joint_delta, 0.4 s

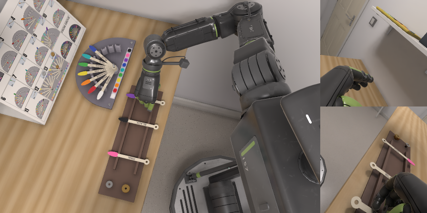R joints -37 55 21 111 91 -66 -68, 269 -370 12, -1 0 -100, 43 90 0, 0, tips 18 35 106, 19 56 106, 6 43 72, -10 40 63, -21 39 57. L joints 62 41 -43 139 22 -98 136, 491 130 412, 70 -62 -35, -65 -76 3, 96, tips 15 12 123, 21 -106 124, 4 -106 125, -13 -107 122, -28 -104 102. Torso joints 472. Base. Camera 309 59 1035, -6 -37 -93, -98 18 -1

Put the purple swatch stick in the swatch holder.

R474516567539521466537500t501508496i501492498m500500495r500500496l501501497 B500500500
